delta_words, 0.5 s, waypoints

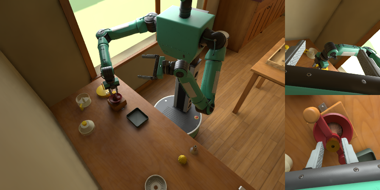R -300 972 883, -1 100 0, 93 1 36, 38. L -50 606 728, -96 7 27, 22 -41 88, 110. Base. Camera 1126, -6 76 65, 100 8 0

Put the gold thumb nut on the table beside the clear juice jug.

R right 0 tipnear 1 cw 62 L right 0 tipaway 0 B500499500
